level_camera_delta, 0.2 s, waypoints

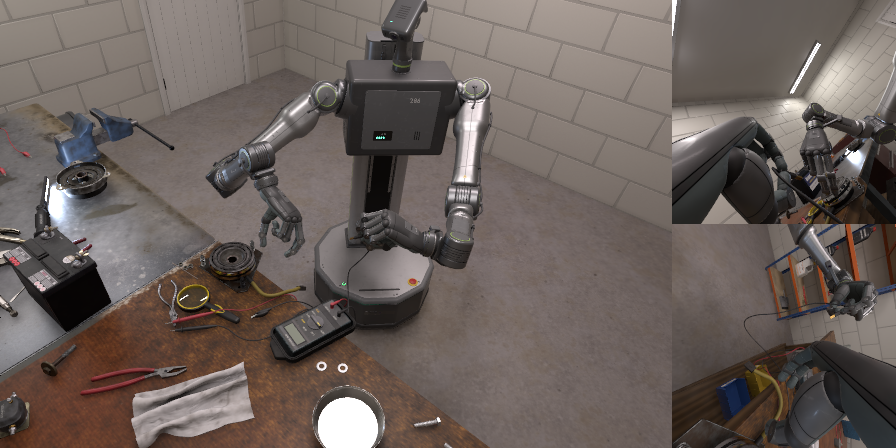R -130 876 888, -27 84 -47, 94 12 -32, 57, tips 18 19 148, 28 95 149, 7 94 149, -12 48 78, -25 47 71. L 84 791 842, -88 48 4, 47 87 -16, 0, tips 21 -44 128, 22 -63 130, 8 -54 74, -12 -51 67, -26 -50 60. Camera 1843, 3 66 75, 100 -4 0

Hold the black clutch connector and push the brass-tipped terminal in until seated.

R531509503493504494483t500509500i500490500m500489500r500500499l500500500 L500500500500500500501t502489495i502510495m500501501r500500500l500500500
